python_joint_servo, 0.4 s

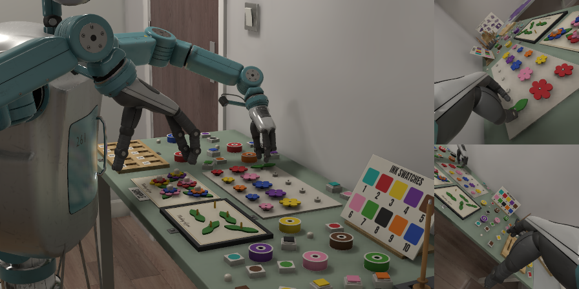R joints 110 98 -70 136 -76 75 -168, 361 -324 263, 0 0 -100, 86 50 0, 96, tips 15 -12 123, 21 106 124, 4 106 125. L joints 101 72 -113 73 140 -55 -81, 507 449 44, 2 -4 -100, -51 86 -4, 13, tips 15 -27 125, 15 -66 125, 7 -44 74. Torso joints 243. Base. Camera 562 -1302 564, -10 96 -27, 99 10 0
right.servo_j([1.925, 1.703, -1.223, 2.376, -1.329, 1.302, -2.937])
right.gripper.move(0.096)
right.move_thumb(0.015, -0.012, 0.123)
right.move_index(0.021, 0.106, 0.124)
right.move_middle(0.004, 0.106, 0.125)
left.servo_j([1.768, 1.263, -1.974, 1.267, 2.437, -0.963, -1.416])
left.gripper.move(0.013)
left.move_thumb(0.015, -0.027, 0.125)
left.move_index(0.015, -0.066, 0.125)
left.move_middle(0.007, -0.044, 0.074)
torso.move(0.243)
base.move(0.000, 0.000, 0.000)

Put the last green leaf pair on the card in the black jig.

right.servo_j([1.924, 1.702, -1.224, 2.376, -1.330, 1.302, -2.936])
left.servo_j([1.740, 1.243, -1.968, 1.236, 2.448, -0.967, -1.454])
left.move_index(0.015, -0.066, 0.126)
